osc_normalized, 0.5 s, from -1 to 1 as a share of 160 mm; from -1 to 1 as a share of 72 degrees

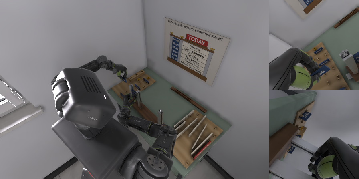R 432 213 119, 97 -14 -19, 14 99 0, 0, tips 15 37 124, 16 56 126, 6 44 74, -10 40 66, -22 39 60. L 466 340 228, -1 0 -100, -98 22 1, 2, tips 15 -37 124, 23 -54 125, 6 -53 125, -10 -42 56, -22 -42 51. Base. Camera -25 -291 939, 46 50 -73, 63 -76 -12

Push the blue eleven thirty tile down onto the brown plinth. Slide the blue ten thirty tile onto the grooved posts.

[0.000, 0.000, 0.000, 0.000, 0.000, 0.000, 0.99, 0.000, 0.000, 0.000, 0.000, 0.000, 0.000, 0.000, 0.000, 0.000, 0.000, 0.000, 0.000, 0.000, 0.000, 0.000, -0.177, -0.603, 0.389, 0.018, 0.078, 0.002, 1.00, 0.000, 0.000, 0.000, 0.000, 0.000, 0.000, 0.000, 0.000, 0.000, 0.000, 0.000, 0.000, 0.000, 0.000, 0.000, 0.000, 0.000, 0.000]
